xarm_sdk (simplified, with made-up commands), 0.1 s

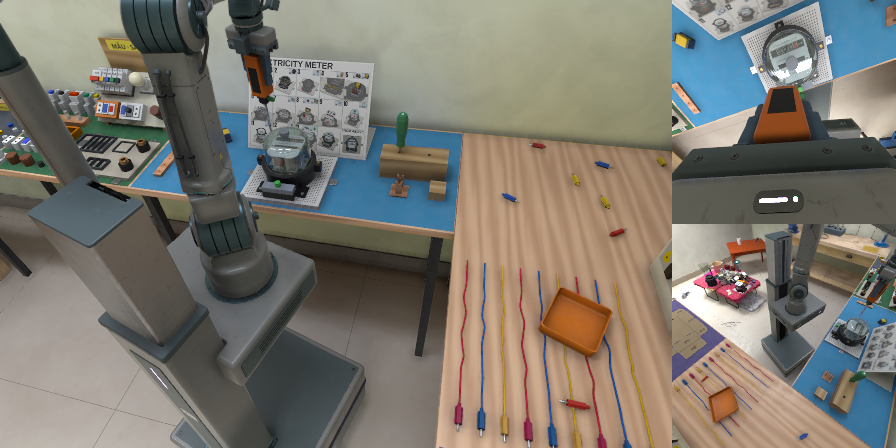R 419 155 333, 1 0 -100, 0 -100 0, 42. Base. Camera -325 -520 824, 58 38 -72, 50 -87 -6
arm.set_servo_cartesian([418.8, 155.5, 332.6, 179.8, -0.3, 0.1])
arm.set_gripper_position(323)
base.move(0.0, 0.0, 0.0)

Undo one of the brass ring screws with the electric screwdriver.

arm.set_servo_cartesian([423.2, 204.9, 318.5, 179.8, -0.3, 11.1])
arm.set_gripper_position(251)
base.move(0.1, 0.0, 0.0)
